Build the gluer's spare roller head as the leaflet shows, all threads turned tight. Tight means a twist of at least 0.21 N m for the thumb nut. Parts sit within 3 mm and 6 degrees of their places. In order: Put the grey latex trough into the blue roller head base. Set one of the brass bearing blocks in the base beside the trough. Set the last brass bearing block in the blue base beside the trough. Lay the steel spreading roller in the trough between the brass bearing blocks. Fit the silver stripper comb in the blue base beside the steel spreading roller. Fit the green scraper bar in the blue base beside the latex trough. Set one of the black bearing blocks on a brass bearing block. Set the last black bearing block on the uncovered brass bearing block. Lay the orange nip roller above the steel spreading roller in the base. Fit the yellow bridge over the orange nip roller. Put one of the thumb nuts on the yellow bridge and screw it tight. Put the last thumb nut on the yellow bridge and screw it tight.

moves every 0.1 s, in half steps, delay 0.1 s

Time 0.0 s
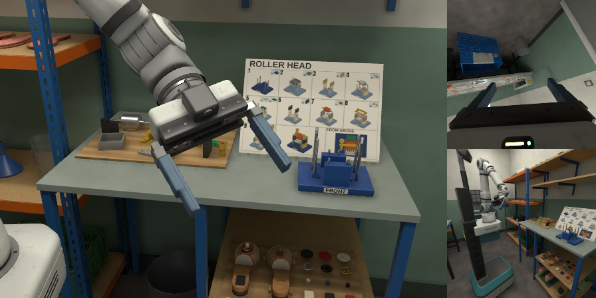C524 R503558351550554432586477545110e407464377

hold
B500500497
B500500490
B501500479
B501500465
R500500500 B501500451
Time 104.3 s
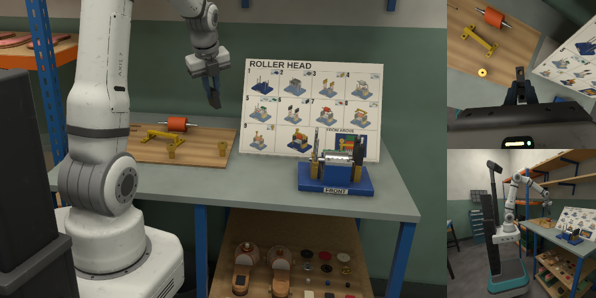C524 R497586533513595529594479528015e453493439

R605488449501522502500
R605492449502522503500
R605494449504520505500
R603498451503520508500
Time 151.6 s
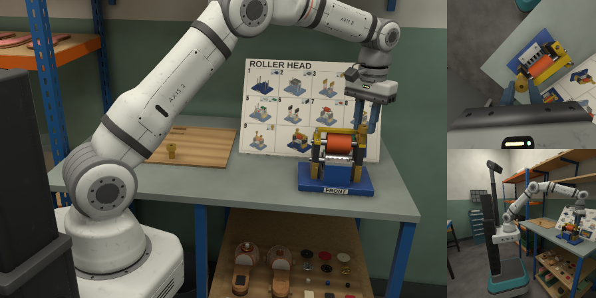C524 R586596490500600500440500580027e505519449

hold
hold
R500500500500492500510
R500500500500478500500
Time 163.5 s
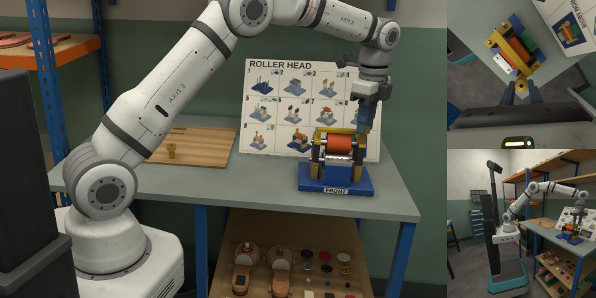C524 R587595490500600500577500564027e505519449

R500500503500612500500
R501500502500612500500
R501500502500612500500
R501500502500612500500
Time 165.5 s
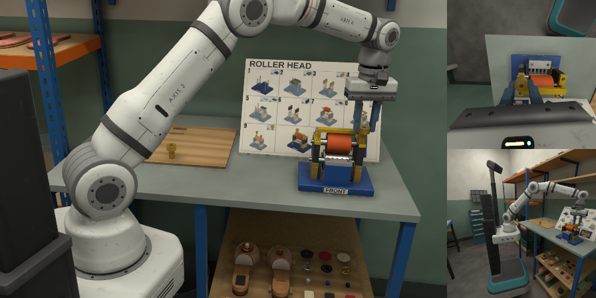C524 R586596490500600500401500514027e505519449

R502500499500612500500
R500500500500604500500
R500500500500566500500
R500500500500526500500
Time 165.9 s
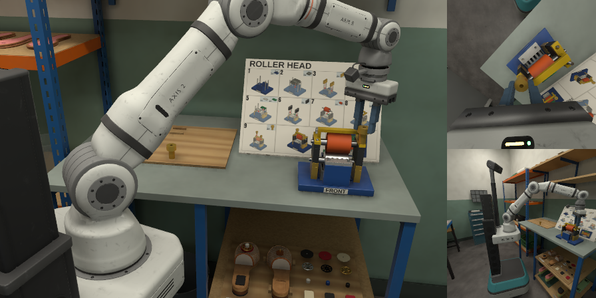C524 R587596490500600500439500580027e505519449

hold
hold
R500500500500492500510
R500500500500478500500
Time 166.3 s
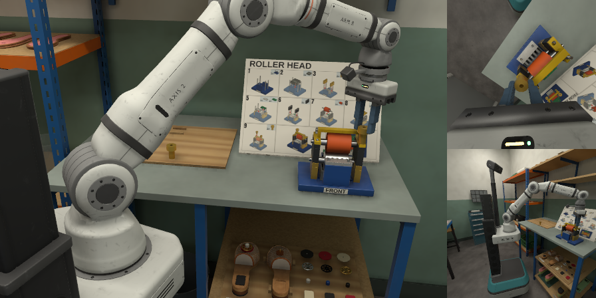C524 R587596490500600500440500580029e505519449

R500500500500442500500
R500500500500406500500
R500500500500388500500
R499500498500384500500
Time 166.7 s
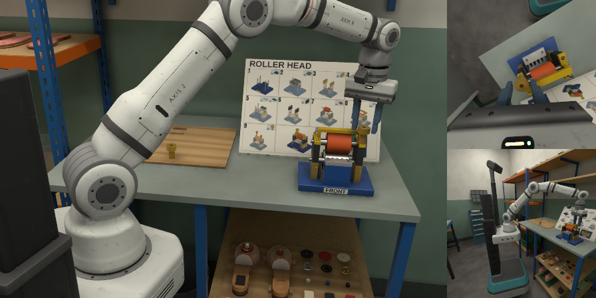C524 R587596490500600500406500535037e505519449

R499500498500384500500
R500500500500382500500
R500500500500382500500
R500500500500382500500
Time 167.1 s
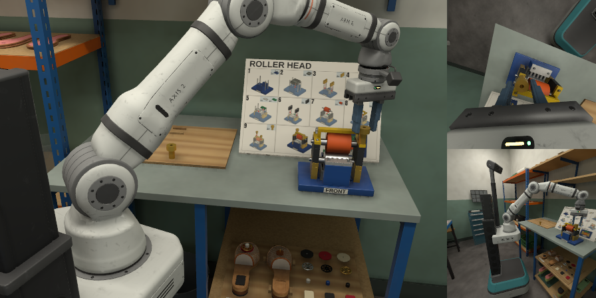C524 R587596490500600499412500453037e505519449

R500498500501384502500
R500498500501384502500
R500500500500384500500
R499500498500382500500
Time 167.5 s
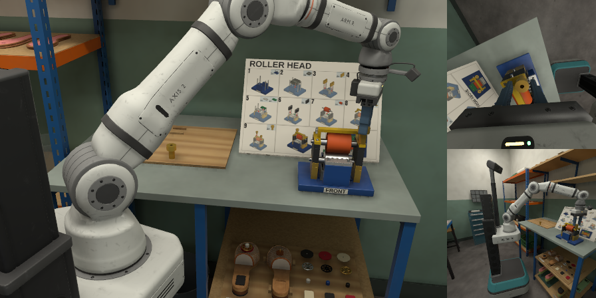C524 R587596490500600500465500406037e505519449

R500500500500382500500
R500500500500384500500
R500500500500384500500
R500498500500382500500
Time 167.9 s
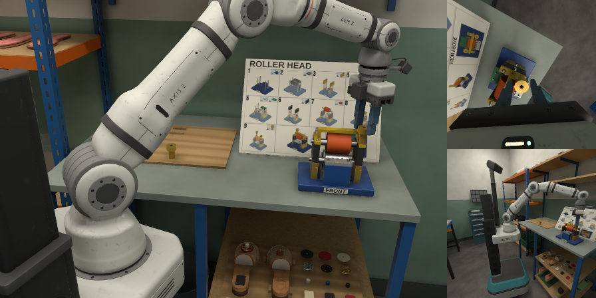C524 R586596490500600499555500416037e505519449

R500498500500382500500
R500500500500384500500
R499500498500384500500
R500500500501382502500
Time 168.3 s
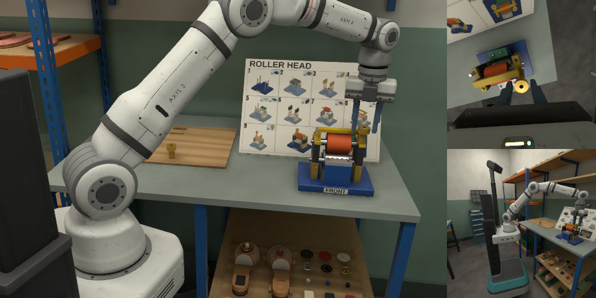C524 R587596490500600499597500474037e505519449

R500500500501382502500
R500500500500384500500
R499500498500384500500
R500498500500382500500
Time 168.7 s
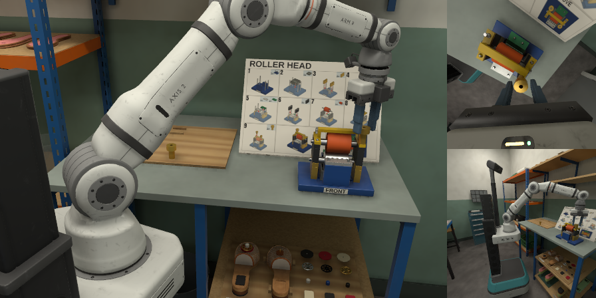C524 R587596490500600499584501554037e505519449

R500500500500382500500
R500500500502384499500
R500500500502384499500
R500498500500390500463
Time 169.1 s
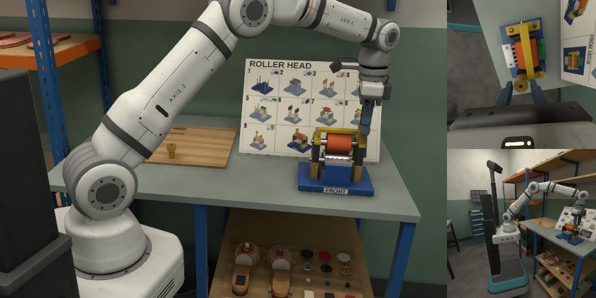C524 R587596490500600500506500600037e505519449

R500500500500422500500
R500500500500460500500
hold
hold
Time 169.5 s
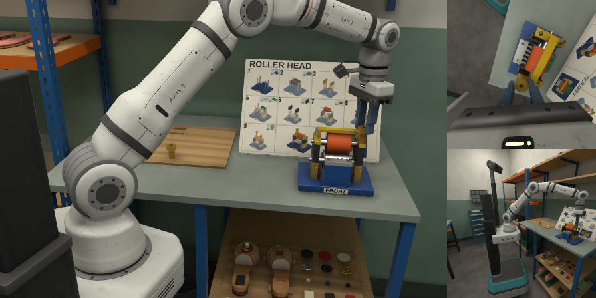C524 R587596490500600500469501595029e505519449

hold
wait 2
R500500500500544500500
R500500500500588500500
R500500500500610500500
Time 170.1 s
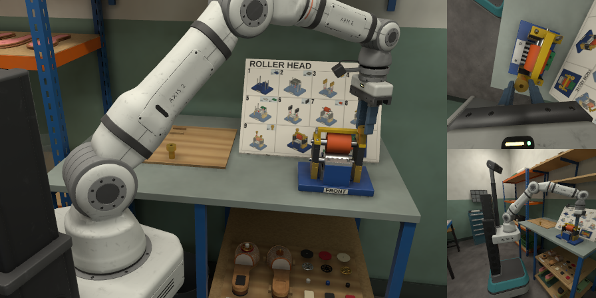C524 R587596490500600500489500599029e505519449

R500500500500610500500
R500500500500612500500
R500500500500612500500
R500500500500612500500
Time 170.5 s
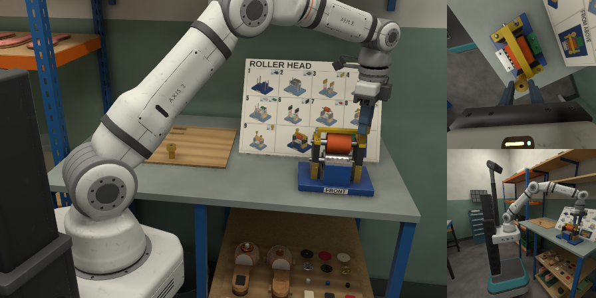C524 R587596490500600500563500578029e505519449

R501500502500612500500
R501500502500612500500
R501500502500610500500
R501500502500610500500
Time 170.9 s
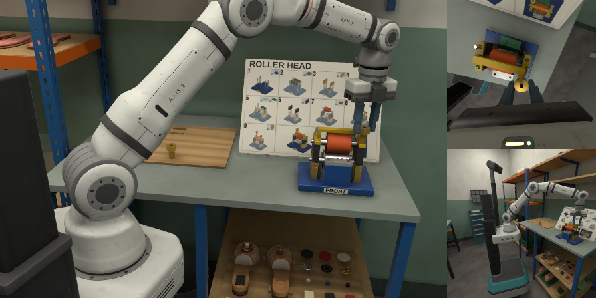C524 R586596490500600500600500510029e505519449

R501500502500612500500
R501500502500612500500
R501500502500612500500
R501500502500612500500
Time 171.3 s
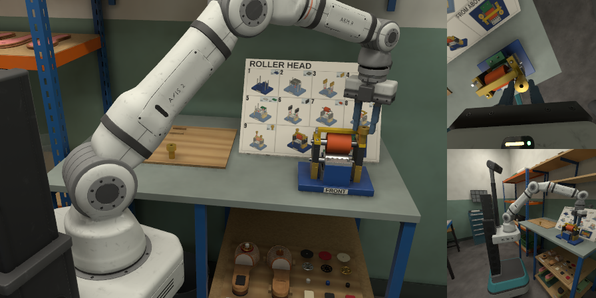C524 R586596490500600500570500429029e505519449

R501500502500612500500
R501500502500612500500
R503500500500610500500
R503500500500610500500
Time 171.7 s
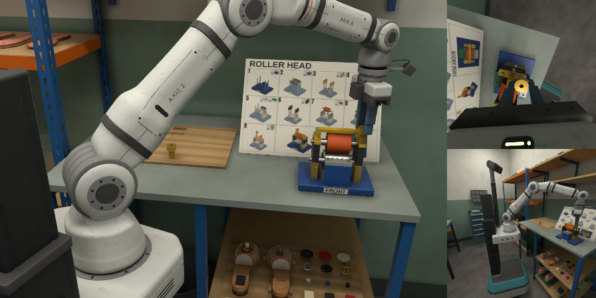C524 R586596490500600500508500400029e505519449

R503500500498612501500
R503500500498612501500
R503500500499612498500
R500500500499612498500
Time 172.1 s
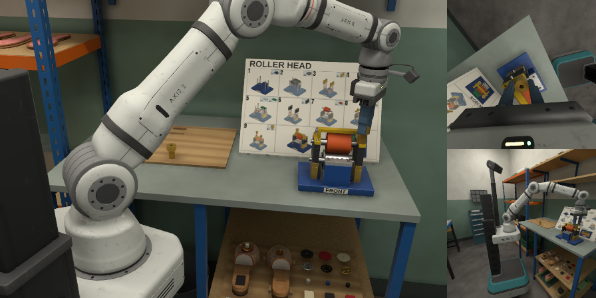C524 R587596490500600500427500431028e505519449

R500500503500612500500
R500500503500612500500
R500500500500482500500
hold
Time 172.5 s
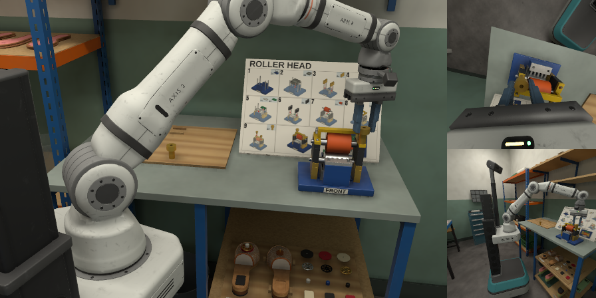C524 R586596490500600500403500475029e505519449

hold
hold
hold
R502500499500504500500
R502500499500510500500
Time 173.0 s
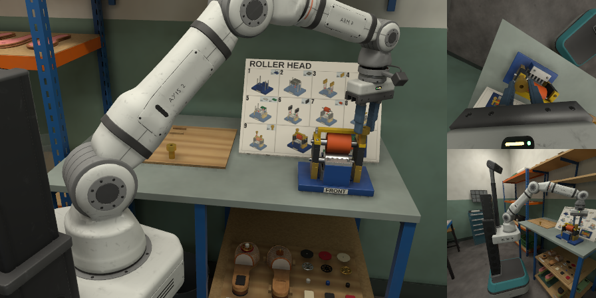C524 R586596490500600500409500458027e505519449

hold
R500500500
hold
hold
R500500500500508500500
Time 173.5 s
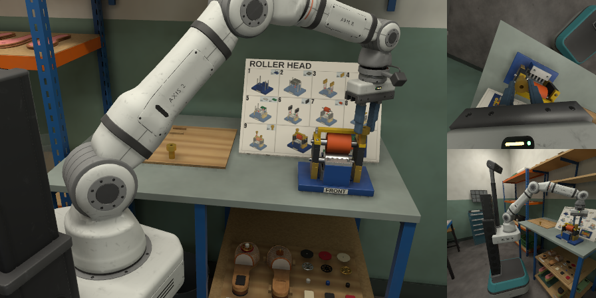C524 R586596490500600500408500461027e505519449

R500500500500516500500
hold
hold
R500500500500506500500
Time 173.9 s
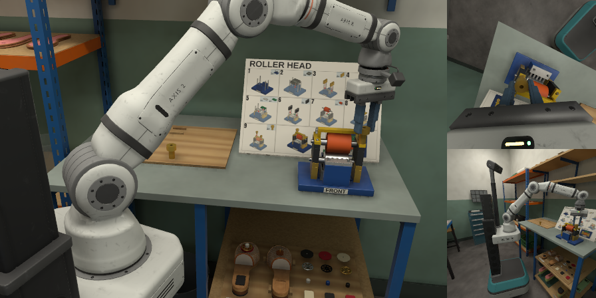C524 R586596490500600500406500466027e505519449

hold
hold
R500500500500504500515
hold
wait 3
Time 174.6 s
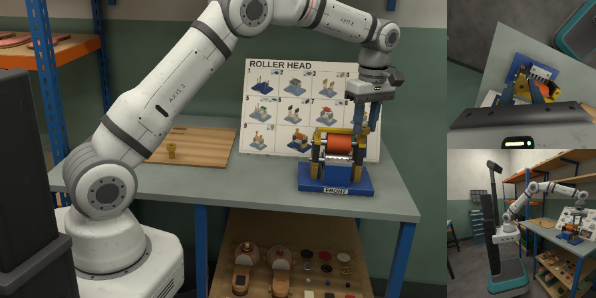C524 R586596490500600500406500467036e505519449

hold
R500496500
R500478500
R497458500
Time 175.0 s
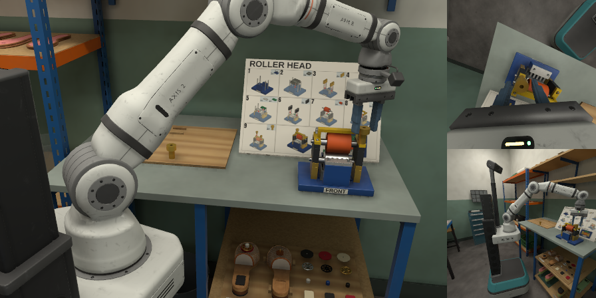C524 R587595490500600500405500468042e505519449

R482444506502496496500
R463444514507488492512
R433468524510480487500
R413496532513472480500
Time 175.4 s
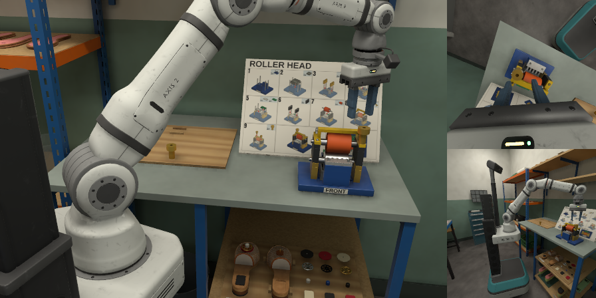C524 R579585493505600504408506461049e496511447

R403514534513470477500
R401516536513470477500
R401516536511470481500
R398516535508470484500
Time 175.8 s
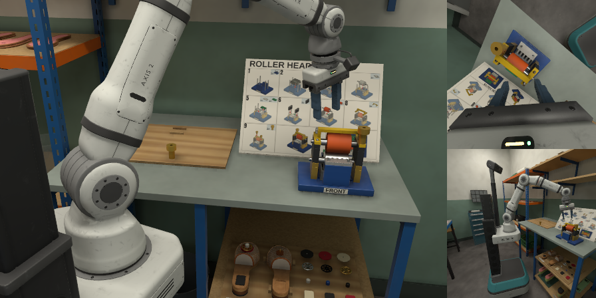C524 R559588501519597515421524443054e477499442

R398516535506470488500
R397516534503470490500
R397516534501470494500
R396516532499470496500
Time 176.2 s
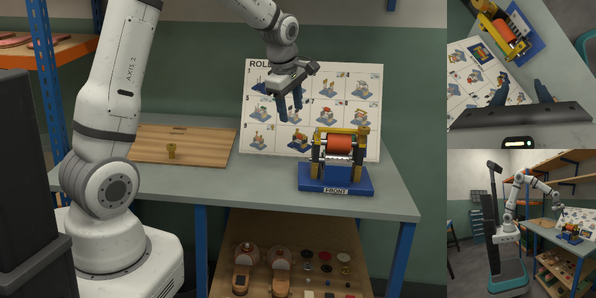C524 R541591507523595521435531430054e467495439

R396516532499470498500
R396516532497468500500
R396518532496468501500
R396520532494470502500
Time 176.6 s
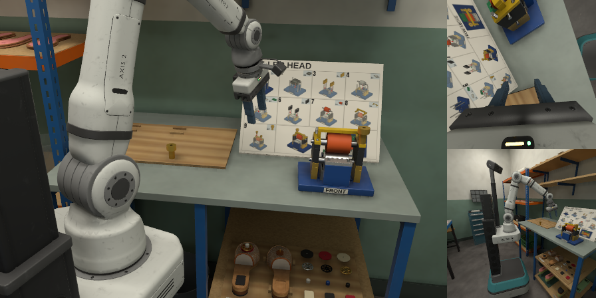C524 R517595515519595524455530416054e457493437

R396520532492470503500
R395522531490470503500
R396524529487470503500
R396528529485470504500
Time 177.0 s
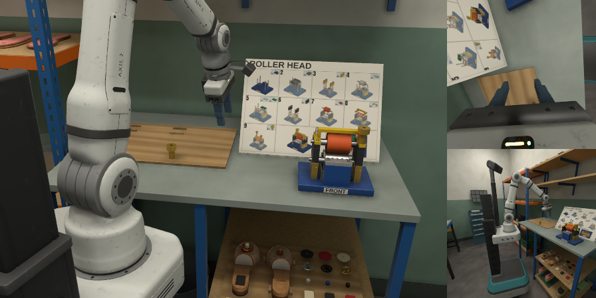C524 R495600522513597521474523406054e453493439

R398530528482470506500
R397530527479470509500
R398530525479470509500
R403532524479472509500
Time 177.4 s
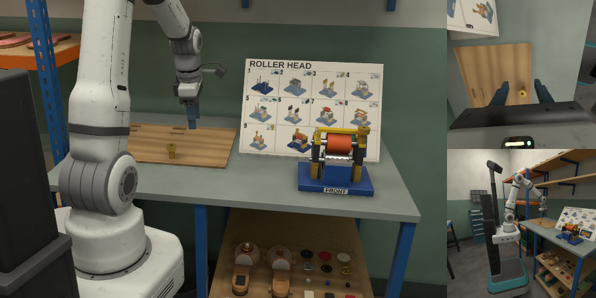C524 R474606528505599509494509401054e450495448

R422538520483478508500
R445542514488484507500
R470538508
R488530501
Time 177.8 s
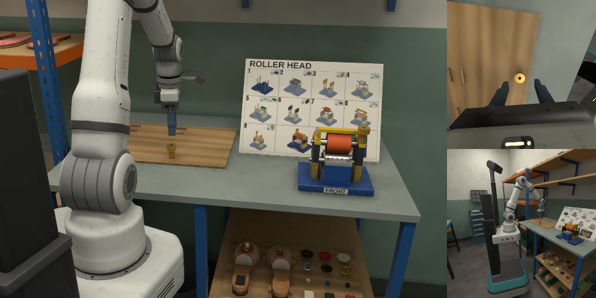C524 R462614531501600500506500400054e449499458

R497516500501500502500
hold
hold
hold
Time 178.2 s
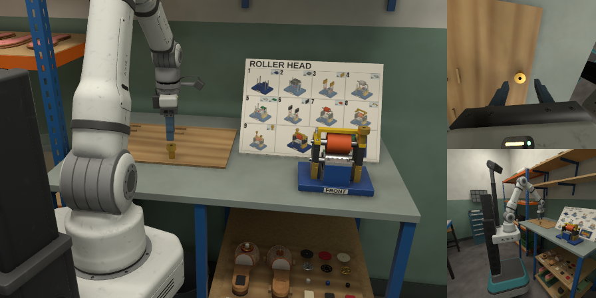C524 R461616531500600500506500400054e449499459

R500518503
R499534506
R499542506
R500536503
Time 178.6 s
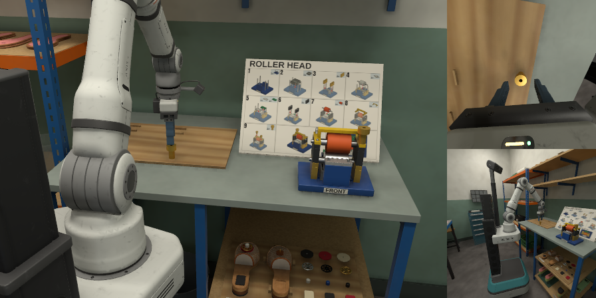C524 R461622532500600500506500400054e449501463

R499530498
R500522500
R500512500
hold
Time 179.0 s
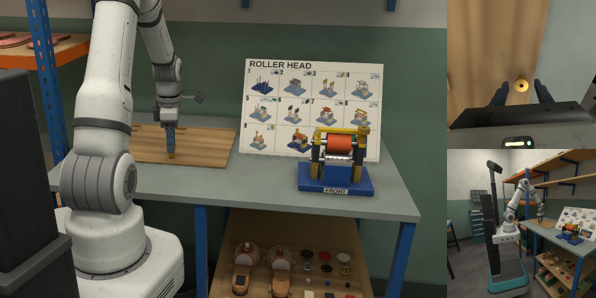C524 R461626532500600500506500400054e450503466

hold
R499500498500500500460
R500500500500500500460
R500500500500500500460
hold
R500498500500500500460
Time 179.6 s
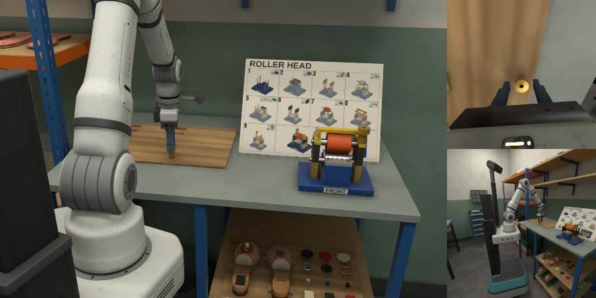C524 R461627532500600500506500400045e450503466

R500498500500500500464
hold
hold
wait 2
R500480500
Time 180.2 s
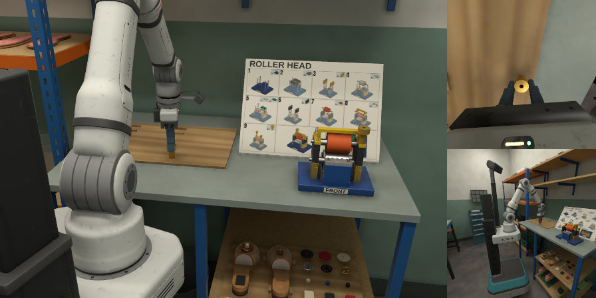C524 R461627532500600500506500400029e450503466

R500458500
R502430499
R506410498500498500500
R528404496506490498500
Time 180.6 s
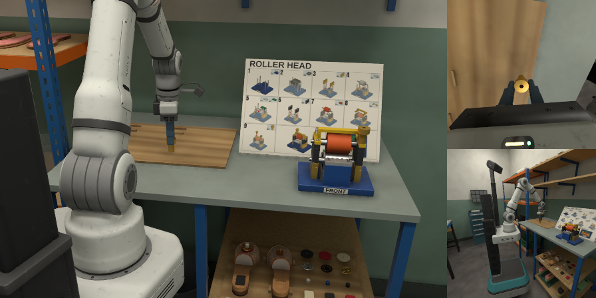C524 R461617532500600500506500400029e449499459

R554412491512480493500
R580430486519470488500
R595446485523464484500
R602456482522462483500
